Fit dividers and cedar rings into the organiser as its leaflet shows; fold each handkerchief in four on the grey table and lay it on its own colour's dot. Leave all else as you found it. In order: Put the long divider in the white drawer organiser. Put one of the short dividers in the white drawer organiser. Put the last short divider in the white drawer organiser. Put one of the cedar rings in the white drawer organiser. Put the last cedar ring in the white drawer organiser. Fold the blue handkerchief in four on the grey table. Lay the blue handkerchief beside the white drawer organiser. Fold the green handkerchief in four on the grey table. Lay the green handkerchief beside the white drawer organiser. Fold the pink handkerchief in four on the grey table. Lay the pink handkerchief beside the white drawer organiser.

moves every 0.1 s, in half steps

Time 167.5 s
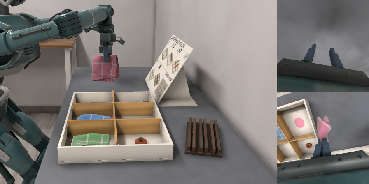C518 R463581603501600497490503599003e439532534 L458609686500600500511500401043e396547727

R460498389490500502500e469492406
R464506391490500502500
R469512398490500500500
R481518408
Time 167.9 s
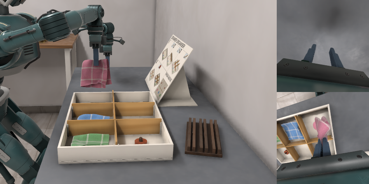C518 R455581580501600490489510599003e431532514 L458609686500600500511500401043e395548727

R493522420496500500500
R501520438496500500500
R503516460
R502510480
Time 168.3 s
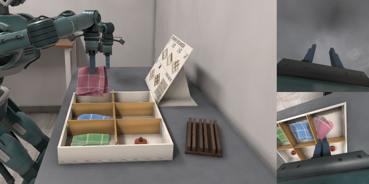C518 R454585566502599488489512599003e426536503 L458609686500600500511500401043e396547727

hold
R500500500
hold
hold
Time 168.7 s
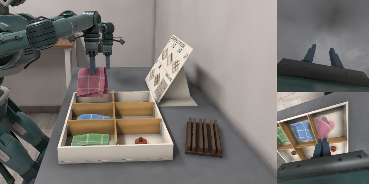C518 R454586565502599488490512599003e425536502 L458609686500600500511500401043e396547727

hold
R500500500
hold
hold
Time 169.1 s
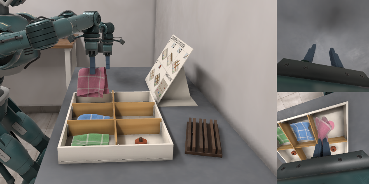C518 R454586565502599488489512599003e425536502 L458609686500600500511500401043e396547727

hold
hold
R502522490492500500500
R504542480486500500500e506504506
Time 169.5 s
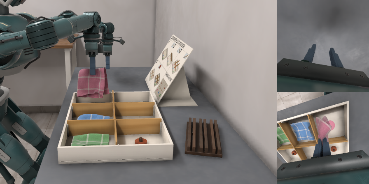C518 R455587564502599486490514598003e426536502 L458609686500600500511500401043e396547727

R504554474484500498500
R504556472482500498500
R502560486484500498500
R500558510486500498500
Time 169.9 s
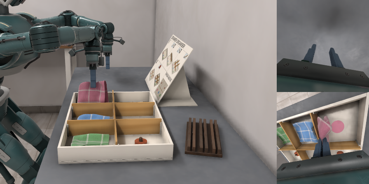C518 R455600559503596474490527596003e428540504 L458609686500600500511500401043e396547727

R496554534488500498500
R495550548488500500500
R495548552490500500500
R495548550494500498500
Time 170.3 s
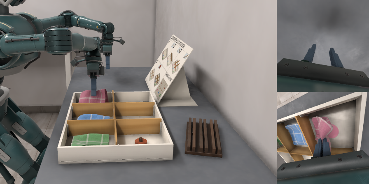C518 R454611568503594465490535593003e436544516 L458609686500600500511500401043e396547727

R495546546494500498500
R495544542494500500500
R496540532494500500500
R498532520494500498500
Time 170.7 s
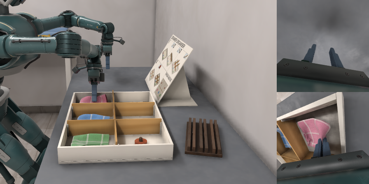C518 R453621577504592460490540591003e441549528 L458609686500600500511500401043e396547727

R500518508
R500506502
hold
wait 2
R500496500500500500517
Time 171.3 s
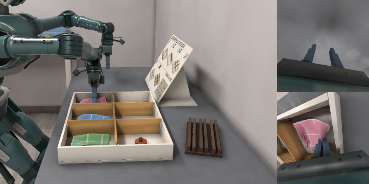C518 R453623579505591459491541591003e441550530 L458609686500600500511500401043e396547727

R500492500
R500490502
R500486504
R498476510
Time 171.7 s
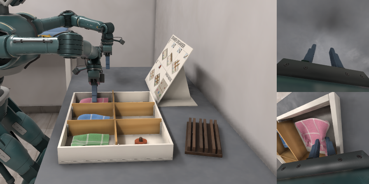C518 R453621579505591459491541591020e441549530 L458609686500600500511500401043e396547727

R498462518e500472512
R498446524
R496436528
R496438528500500502500e496450524
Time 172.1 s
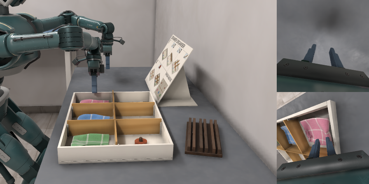C518 R453610584505591459491541591020e441543534 L458609686500600500511500401043e396548727

R498448524e494450524
R498470514
R500492504
hold
